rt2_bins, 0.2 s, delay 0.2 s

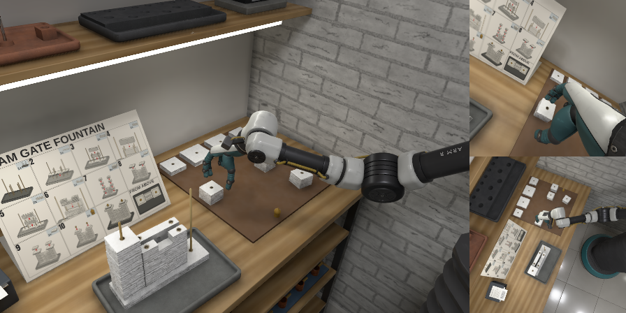R 580 -509 917, 11 13 -98, 66 -75 -3, 67, tips 15 6 124, 23 88 125, 6 88 125, -10 40 66, -21 39 60. Base. Camera 631 341 1575, -9 -82 -56, -100 7 6

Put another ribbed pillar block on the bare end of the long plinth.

0 129 117 120 134 119 127 77 128 128 128 128 128 128 128 128 128 128 128 128 128 128 128 128 128 128
